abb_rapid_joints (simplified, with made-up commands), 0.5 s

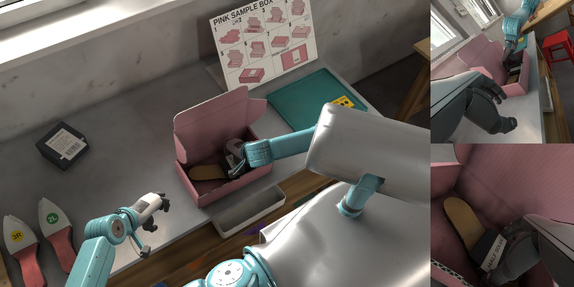R joints 60 20 -81 101 17 -88 84, 489 -42 814, 0 0 -100, 99 -10 0, 83, tips 14 -3 125, 21 96 126, 4 96 126. L joints 62 87 -71 124 109 -36 -34, 389 267 935, 2 -19 -98, -56 81 -17, 40, tips 15 -19 124, 21 -74 125, 4 -75 125. Torso joints 294. Base. Camera -69 365 1931, 49 -29 -82, -51 -86 0
T_ROB_R: MoveAbsJ [59.8,19.6,-80.7,101.3,17.5,-88.1,83.7], v10, fine, tool0;
T_ROB_R: g_MoveTo 83.5;
T_ROB_R: Set_thumb [14.1,-2.6,124.7];
T_ROB_R: Set_index [21.5,95.7,125.7];
T_ROB_R: Set_middle [3.8,96.0,125.6];
T_ROB_L: MoveAbsJ [61.9,87.2,-70.9,123.8,108.9,-36.3,-34.4], v10, fine, tool0;
T_ROB_L: g_MoveTo 40.3;
T_ROB_L: Set_thumb [15.2,-19.2,124.3];
T_ROB_L: Set_index [21.0,-74.5,125.1];
T_ROB_L: Set_middle [4.0,-74.5,125.2];
Set_torso [293.6];
Set_base [0.0,0.0,0.0];

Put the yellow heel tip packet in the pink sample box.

T_ROB_R: MoveAbsJ [62.4,20.1,-77.6,106.0,20.8,-93.5,82.2], v40, fine, tool0;
T_ROB_R: g_MoveTo 84.3;
T_ROB_R: Set_thumb [14.9,-2.3,124.6];
T_ROB_R: Set_index [21.5,96.1,125.6];
T_ROB_R: Set_middle [3.7,95.8,125.6];
T_ROB_L: g_MoveTo 40.2;
T_ROB_L: Set_thumb [14.9,-18.9,124.3];
T_ROB_L: Set_index [21.0,-74.8,125.1];
T_ROB_L: Set_middle [4.0,-74.7,125.3];
